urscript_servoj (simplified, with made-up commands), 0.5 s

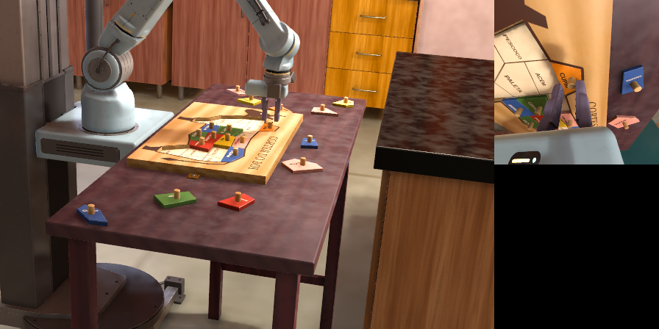R joints -2 30 -10 109 -5 49 64, 536 -45 53, 0 1 -100, 100 1 0, 20. Torso joints 466. Base. Camera 847 -1803 575, -20 92 -35, 97 23 5
servoj([-0.0386, 0.5233, -0.1806, 1.8973, -0.0791, 0.8522, 1.1087])
rq_move(183)
set_torso([0.466])
set_base([0.000, 0.000, 0.0000])

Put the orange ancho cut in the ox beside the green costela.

servoj([-0.2336, 0.4596, -0.2058, 1.8848, -0.1147, 0.9417, 1.3197])
